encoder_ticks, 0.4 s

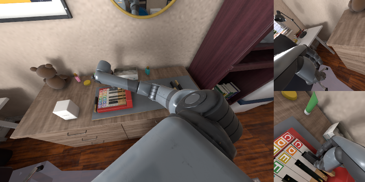R joints 38 28 -37 84 24 -99 60, 611 -218 85, -37 1 -93, 83 -45 -33, 9, tips 16 33 124, 25 59 126, 6 59 125, -13 40 67. L joints -36 72 17 127 40 -57 56, 438 454 176, 2 -1 -100, -90 -43 -1, 23, tips 17 -27 124, 25 -67 125, 6 -67 125, -14 -68 121. Torso joints 700. Base. Head -38 52. Camera 110 -81 650, 49 -36 -79, -61 -79 -2
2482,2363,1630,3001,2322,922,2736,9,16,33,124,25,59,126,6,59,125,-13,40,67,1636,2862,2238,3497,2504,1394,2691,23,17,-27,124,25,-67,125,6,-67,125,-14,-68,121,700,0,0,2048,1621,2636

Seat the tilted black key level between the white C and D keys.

2482,2363,1630,3000,2322,922,2736,0,20,58,114,24,48,121,6,49,119,-13,40,62,1637,2862,2238,3497,2505,1394,2691,23,17,-27,124,25,-66,125,6,-67,125,-15,-68,121,700,0,0,2048,1621,2636
